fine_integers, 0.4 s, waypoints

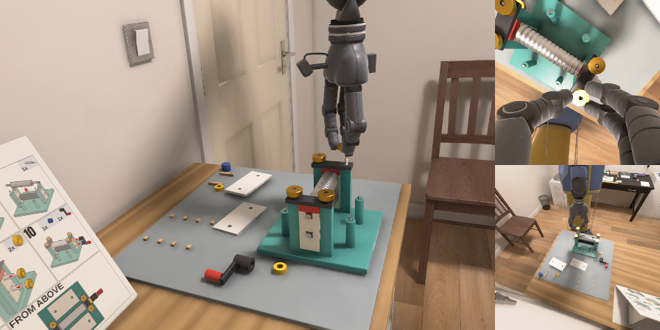R 644 -92 170, 0 0 -100, 12 -99 0, 15, tips 0 -18 176, 15 19 178, -15 20 178. Camera 778 612 429, 7 -92 -38, -100 -4 -8
64430,-9153,17036,31336,1845,55,1505,0,-1783,17632,1517,1943,17790,-1517,2003,17815

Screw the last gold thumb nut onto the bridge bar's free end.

64177,-8935,16490,31435,2074,-37,54,0,-683,17199,1517,1145,17531,-1517,1026,17513
